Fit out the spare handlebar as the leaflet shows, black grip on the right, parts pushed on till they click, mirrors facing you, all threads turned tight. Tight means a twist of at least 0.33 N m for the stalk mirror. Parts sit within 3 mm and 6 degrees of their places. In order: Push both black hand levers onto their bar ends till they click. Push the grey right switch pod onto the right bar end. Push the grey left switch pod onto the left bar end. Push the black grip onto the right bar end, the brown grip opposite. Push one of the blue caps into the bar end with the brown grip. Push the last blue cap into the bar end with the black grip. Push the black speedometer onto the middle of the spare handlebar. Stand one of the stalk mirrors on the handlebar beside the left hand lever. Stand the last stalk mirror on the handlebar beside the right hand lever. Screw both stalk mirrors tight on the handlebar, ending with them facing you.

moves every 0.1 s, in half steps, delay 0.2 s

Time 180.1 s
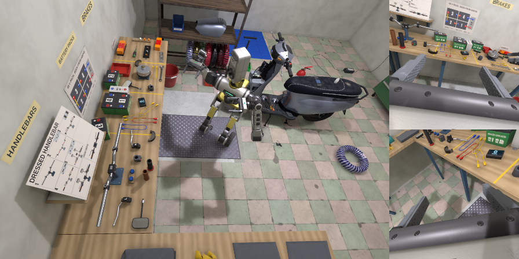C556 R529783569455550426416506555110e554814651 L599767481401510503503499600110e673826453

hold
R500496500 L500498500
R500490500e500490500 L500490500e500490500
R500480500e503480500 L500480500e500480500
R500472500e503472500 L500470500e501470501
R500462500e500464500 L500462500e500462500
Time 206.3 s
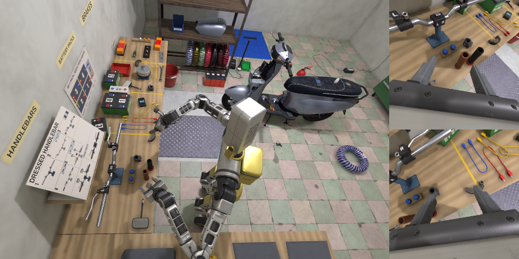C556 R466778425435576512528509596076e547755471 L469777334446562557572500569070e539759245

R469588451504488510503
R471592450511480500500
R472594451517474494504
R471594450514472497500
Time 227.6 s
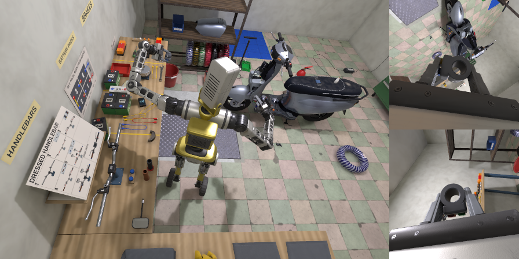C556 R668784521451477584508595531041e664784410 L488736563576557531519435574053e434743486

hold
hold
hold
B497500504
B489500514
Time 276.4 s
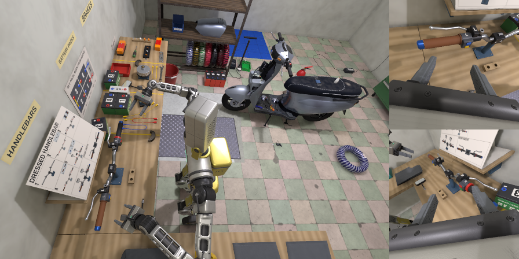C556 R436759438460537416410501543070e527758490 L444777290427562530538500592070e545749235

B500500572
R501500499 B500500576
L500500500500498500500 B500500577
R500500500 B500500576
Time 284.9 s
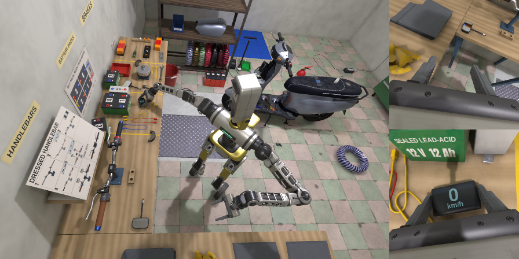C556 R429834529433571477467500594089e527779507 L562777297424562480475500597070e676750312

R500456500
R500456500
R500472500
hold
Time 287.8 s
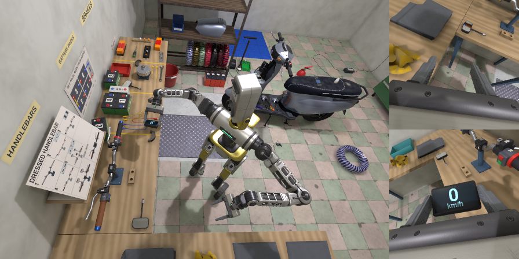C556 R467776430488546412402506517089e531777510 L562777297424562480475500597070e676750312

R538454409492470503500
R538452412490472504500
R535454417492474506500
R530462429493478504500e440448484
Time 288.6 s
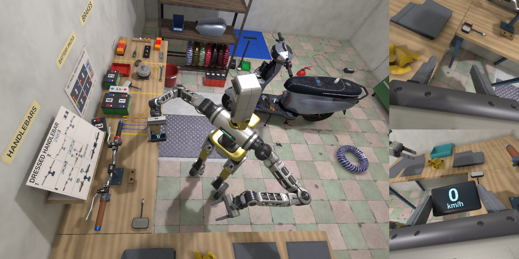C556 R481759397518538409402500481089e508764504 L562777297424562480475500597070e676750312

hold
hold
B503500499
B511500497
B523500494
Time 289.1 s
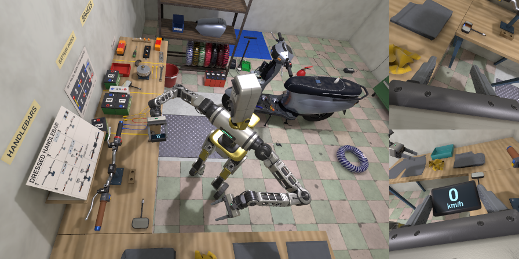C556 R481759397518537409402500481089e508764504 L562777297424562480475500597070e676750312

B535500491
B545500489
B553499487
B559499485
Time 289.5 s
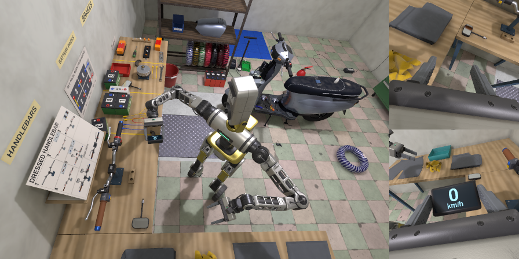C556 R472759392516537408401500483089e500764496 L552777290423562482477500597070e663750300

B562499484
B563499484
B563499484
B560499485
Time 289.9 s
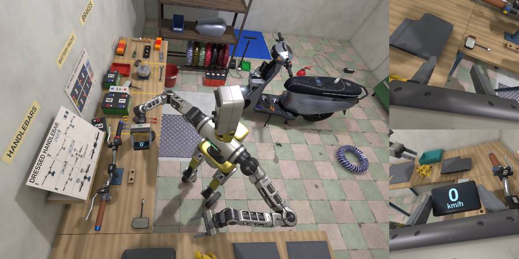C556 R452759379512537408401500487089e485764482 L527777273423562486482500598070e638750278

B554499486
B546499488
B537500490
B527500493
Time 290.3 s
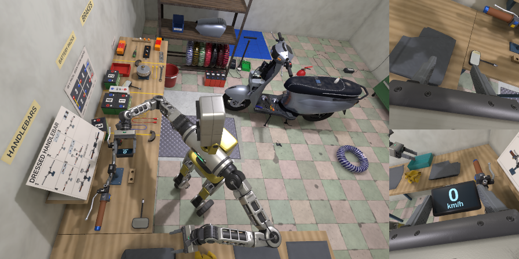C556 R432759368508537408400500492089e470764469 L502777259422562489486500599070e614750260

B515500496
B505500497
B499500491
B499500479
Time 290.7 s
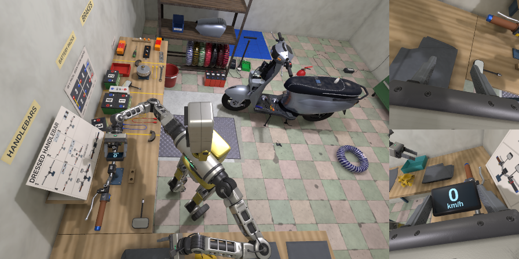C556 R424759363506537407400500494089e465764466 L492777253422562491488500599070e606750254

B500500465
R499502501 L497502500 B501500454
L499500501 B500500445
R500500503 L499500501 B500500437
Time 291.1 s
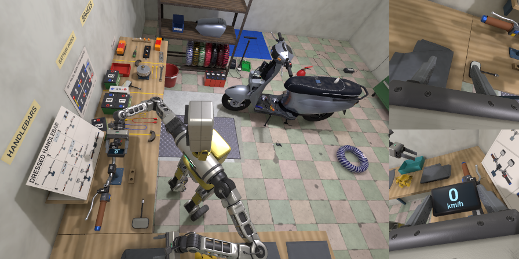C556 R424759374499537407400500502089e476764473 L483777258421562497496500600070e595750249

B500500430
B501500427
B500500426
B500500426
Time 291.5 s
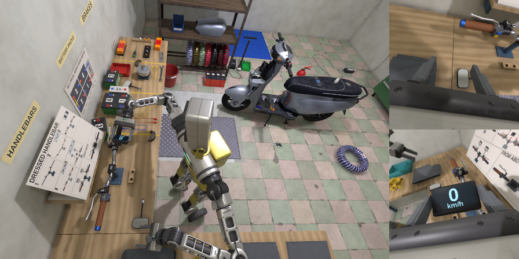C556 R428759399480537409402500522089e499764486 L462777274422562513516500599070e568750241

L501498501 B500500429
B500500435
B500500442
L501500499 B500500451
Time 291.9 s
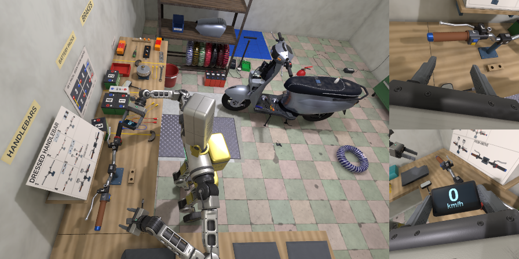C556 R437759425460537416410500543089e525765494 L442777295427562529537500593070e540750240

B500500462
B500500473
R500498497 L500500497 B500500486
R498500496 L501500496
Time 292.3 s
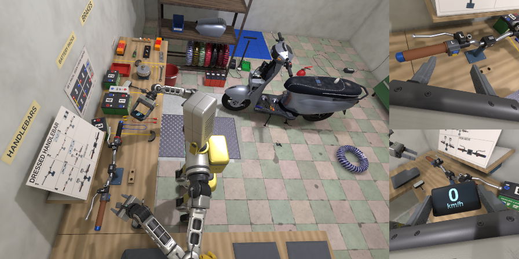C556 R445759440449537422416500555089e540764496 L433777311432562539550500587070e524750242

hold
hold
hold
L500500500
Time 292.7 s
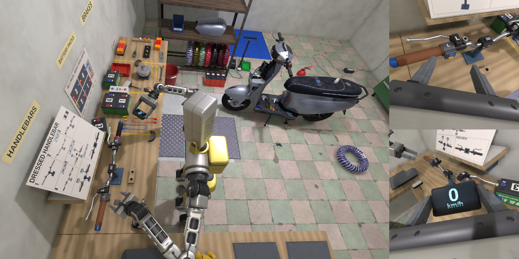C556 R446759440448537423417500556089e541764496 L432777312432562540551500586070e523750242

Re494518494
Re486538486
Re481548482
Re477550478
Re475550474
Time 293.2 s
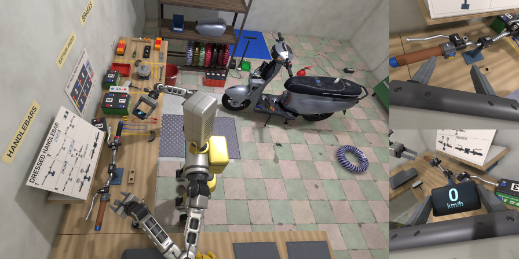C556 R446759440448537423417500556089e538771494 L432777312432562540551500586070e523750242

Re474548472
Re471548469
Re471542472
hold
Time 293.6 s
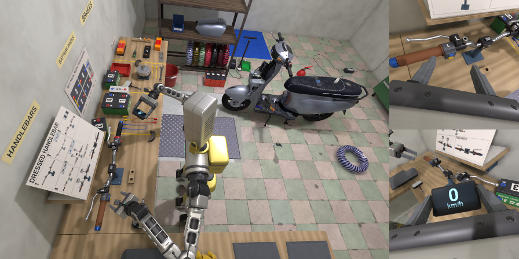C556 R446759440448537423417500556089e532782487 L432777312432562540551500586070e524750242

hold
hold
hold
R492504473497504486500
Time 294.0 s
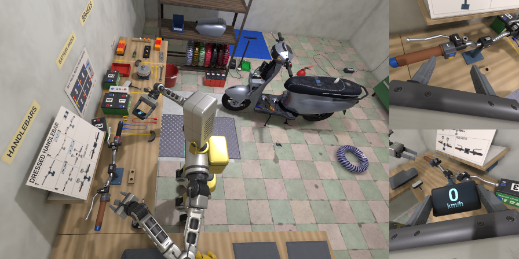C556 R446759440448537423417500556089e530784486 L432777312432562540551500586070e523750242

R483506445497508472500
R480504434496508466500
R479504433495508465500e455448524
R479506433495510465500e447452515
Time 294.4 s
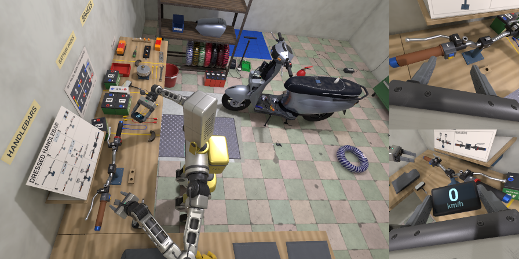C556 R443760431452544424421515559089e526777490 L432777312432562540551500586070e523750242

R479508430498512465500e436462506
R474510426498512465500e419480486
R470512421501514465500e403498465
R466518414506516467500e393508444
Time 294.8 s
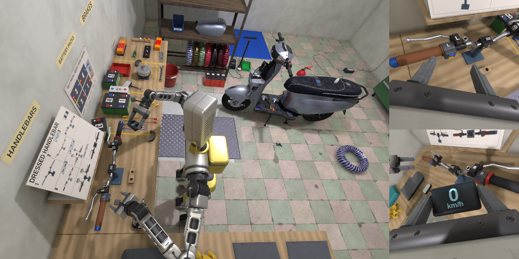C556 R438762415460555427433537565089e511769490 L432777312432562540551500586070e523750242

R461522410511516469500
R460524409514516471500
R457528409518518476500
R456532413521522484500
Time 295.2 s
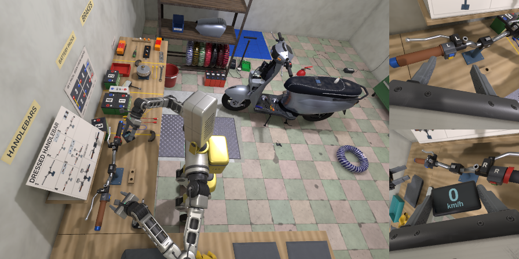C556 R430767396467569436452546575089e488770476 L432777312432562540551500586070e523750242

R456536419523524494500
R459538433521526504500
R462536447521526512500
R468534458522526518500
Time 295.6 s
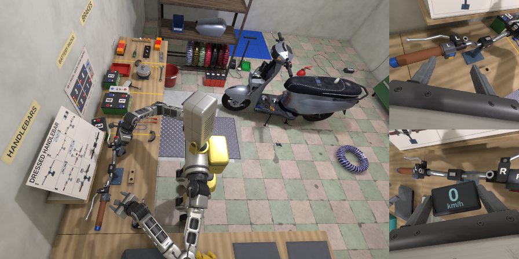C556 R421775378461580455469535589089e473767457 L432777312432562540551500586070e523750242

R471532464520524519500
R472530468519522521500
R474532469520522522500
R475530471520524522500
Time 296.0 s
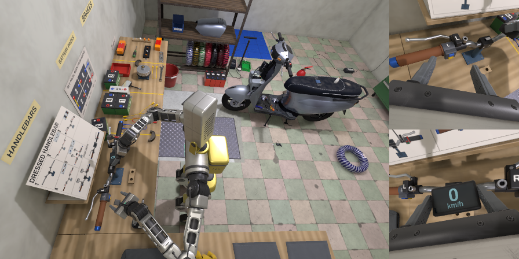C556 R414782370444579477483516597089e468767445 L432777312432562540551500586070e523750242

R477530472520522519500e482482447
R484536479514514514500e485476466
R490540490506508508500e493484487
R497528497
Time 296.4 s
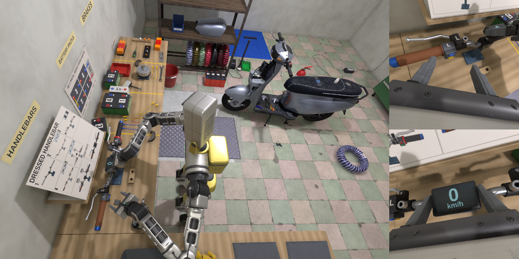C556 R409790364431572497497501600089e464764434 L432777311432562540551500586070e523750242

R500510500500500500500
hold
hold
hold
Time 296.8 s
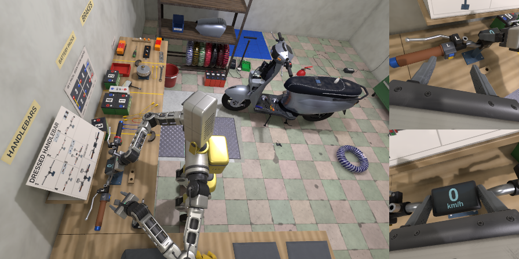C556 R408793364430571499498500600089e464764434 L432777312432562540551500586070e523750242

hold
R503500500
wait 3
R497502500501500501500
R494506500e496488499
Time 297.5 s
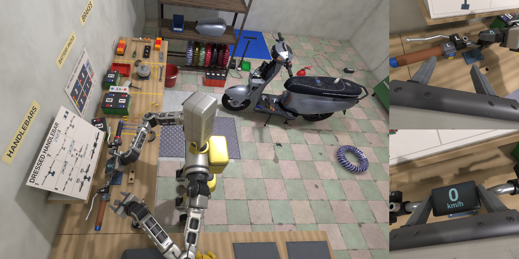C556 R409793364430571499498500600089e464764434 L432777312432562540551500586070e523750242

R494512500e496486502
R499514501e497490503
R501512501
hold
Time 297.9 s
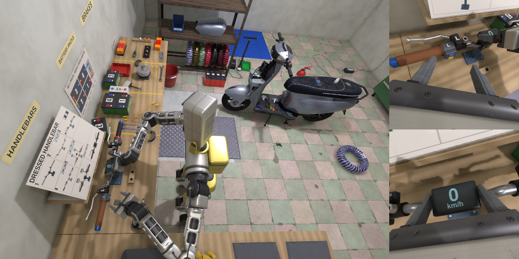C556 R408796364429570499498500600089e463762435 L432777312432562540551500586070e523750242

hold
hold
R501506501 L513522498499514499496
R501516501 L525544497497528497492
R501528501500500497500 L530554495496532499500
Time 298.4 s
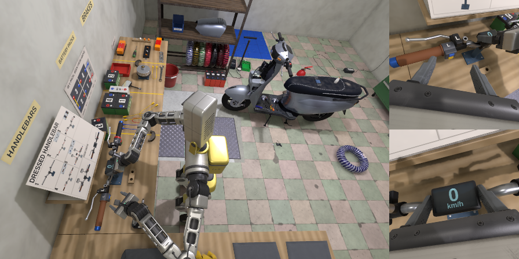C556 R408796364429570499498500600089e464762435 L433777312433562541553500585069e525749242

R501542501 L528556497496532499495
R501552501e504514498 L527556495497532497500
R501560501503500491500e501508496 L528558494497534497496
R503560503501500490500 L527558495496534499500
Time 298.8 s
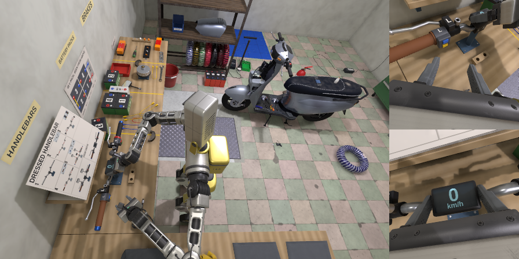C556 R408797364428569499498500600090e464762435 L440789311446564554571501570057e529746241

R503558503 L525558494496534499496
R501542501 L525558494496534496500
R501526501501500490500 L527556495496534496495
R501512501 L528556494497534497500
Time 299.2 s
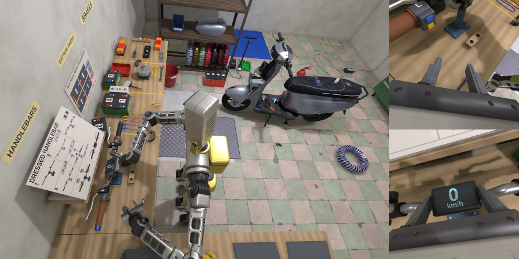C556 R408797364427568499498500600089e463761435 L447801310461566564587502550049e529749241

R501502501 L530556492496534499496
R501500501 L532554492496534499500
L534554494496534499496
L532554492496532499500
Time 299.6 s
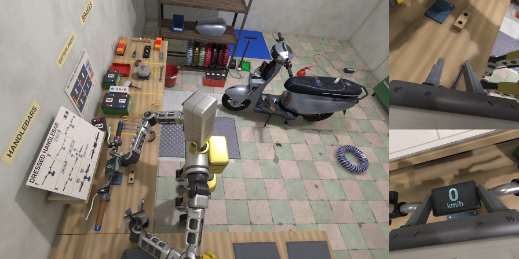C556 R408797364428569499498500600089e463761435 L453814308480569570596501526040e527755242

L528550491497530497500
R501500501500500497500 L518530495497518497500
hold
hold
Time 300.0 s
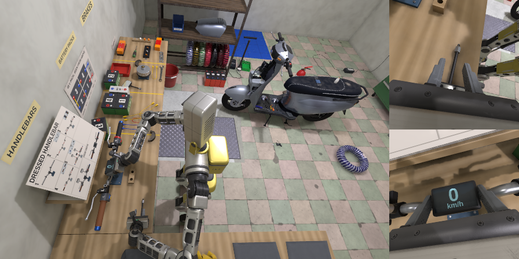C556 R408797364428570499498500600089e463761435 L460825306498570571600500503036e524760244

hold
R501500501500500497514
hold
hold
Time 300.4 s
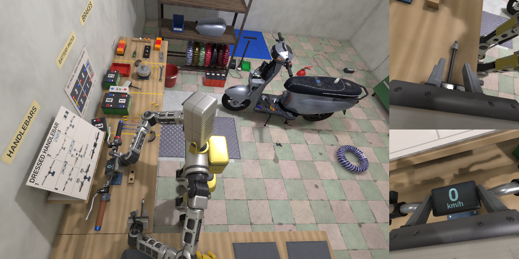C556 R408797364428570499498500600091e463761435 L460825306498571571600500503036e524760244

hold
R503496500 L500504503
R517476500 L498524520
R533456504 L498544540500502500500
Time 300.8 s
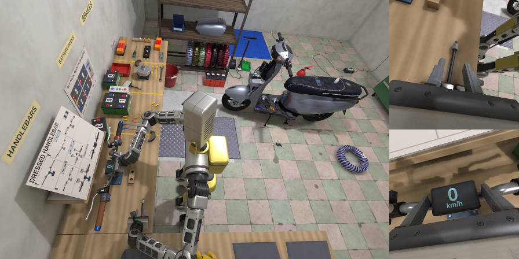C556 R408796364429571499498500600103e463761435 L460825307498571571600500503036e524761244

R540452516500496500497 L499546544
R539456535500490503492 L499540538
R531466560499484504500 L500524523
R524482582499480504495 L500508508499500501464
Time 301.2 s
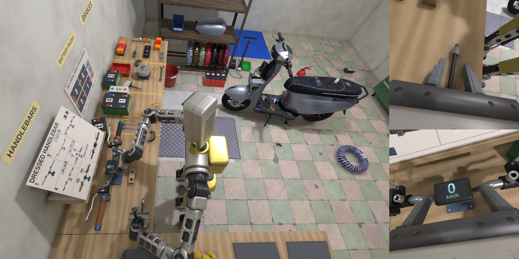C556 R416786368428570496495500600095e463757441 L460835315499571571600500502036e521768248

R522488590499478504500
R520488589499476504495 L500498500500500500500
R520486589499476504500e573480612
R520486589499476504494e586474607
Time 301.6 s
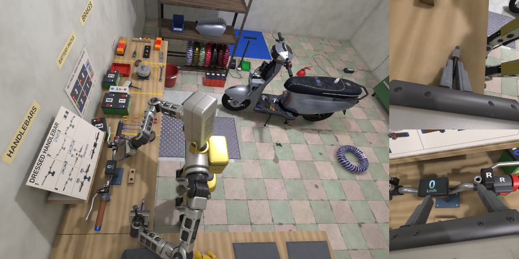C556 R421783387428567483478501598085e473756466 L460835316499571571600500502008e520769248

R522488590499476504500e598476597
R522488590499478504495e608470590 L500498500
R522486590499478504500 L500482500
R522488587499478504496 L499462499
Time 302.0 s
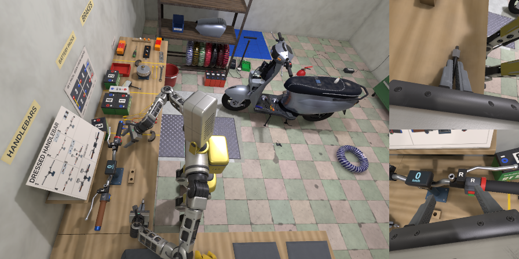C556 R426780406430564470461501592074e495750488 L460835316499571571600500502008e520769248

R520488580499478504500 L499454499
R516490568499482504500 L500456500
R508494538500490503500 L500472500
R502500513
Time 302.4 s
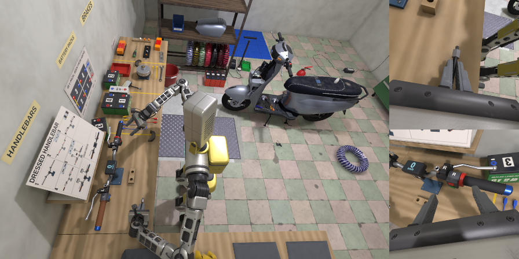C556 R430777424433562458447500585070e517743498 L460826316498571571600500502008e521765246

hold
hold
L500476500
L500452500
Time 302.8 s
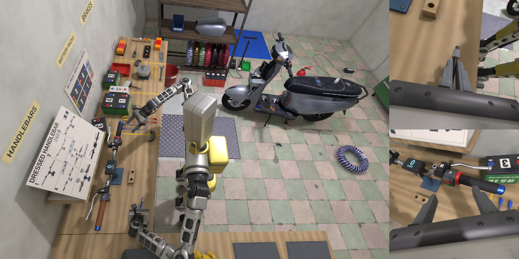C556 R430777425434562457446500584070e519743499 L460825316499571571600500502008e521764246

L500442500
L500446500
L501468499
L500488500
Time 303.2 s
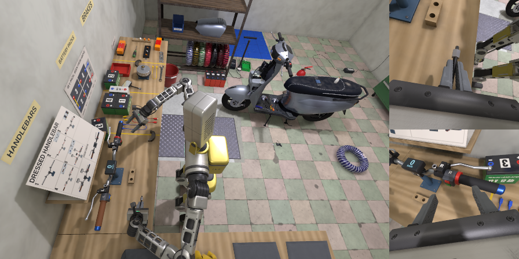C556 R430777425434562457446500584070e519743499 L460814316499571571600500502008e522759244

hold
hold
hold
B500500504
B500500510
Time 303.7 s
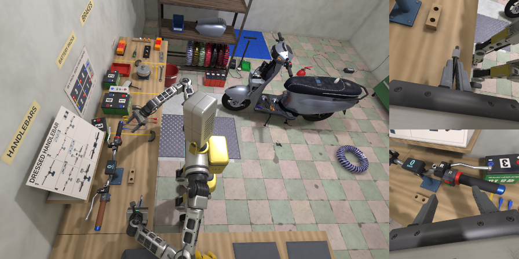C556 R430777425434562457446500584070e519743499 L460813316499571571600500502008e523759244

B500500517
B500500524
B500500531
R500500497 L501500499 B500500538
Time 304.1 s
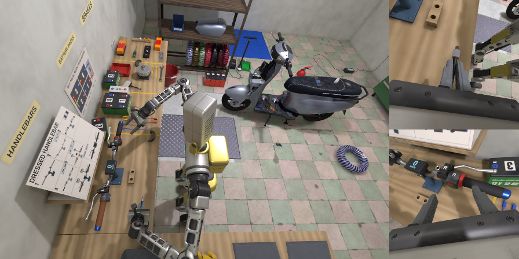C556 R428777419436562454442500581070e513743497 L462813312495571571600500507008e529759243

B500500544
B500500550
B500500555
L500500497 B500500560
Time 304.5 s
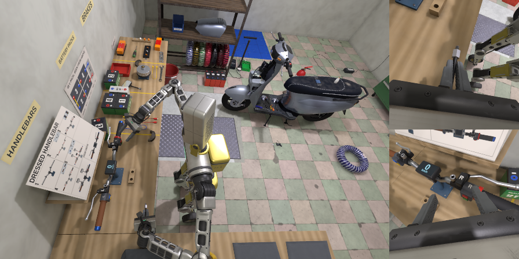C556 R422777403443562446431500573070e496743491 L471813301486571569598500520008e546759241

B500500565
B500500569
R500498500 B500500573
B500500576
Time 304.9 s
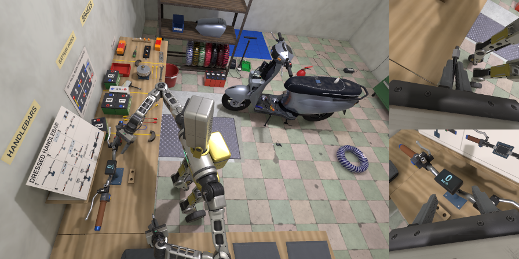C556 R419777377455562436418500558070e473743479 L486813287472571565592500539008e572759244

B500500579
R500500500 B500500580
B500500581
B500500582
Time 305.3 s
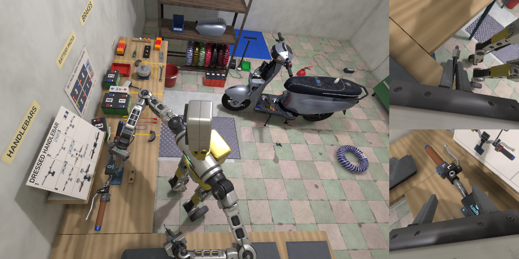C556 R421777346471562427407500536070e449743458 L508813275457571557580500560008e601759253

B500500583
B500500582
B500500581
R500500500 B500500579
